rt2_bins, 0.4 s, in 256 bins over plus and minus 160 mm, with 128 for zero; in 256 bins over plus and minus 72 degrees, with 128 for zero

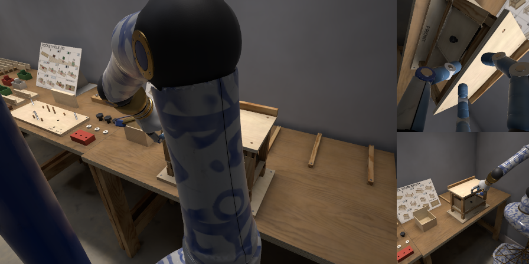R 372 312 290, 62 0 -79, 79 0 62, 44, tips 0 -12 147, 34 20 147, -34 20 147. Base. Camera -113 -76 697, 71 43 -56, 49 -87 -5

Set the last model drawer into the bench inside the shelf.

0 128 128 128 128 128 128 175 128 128 128 128 128 128 128 128 128 136 155 128
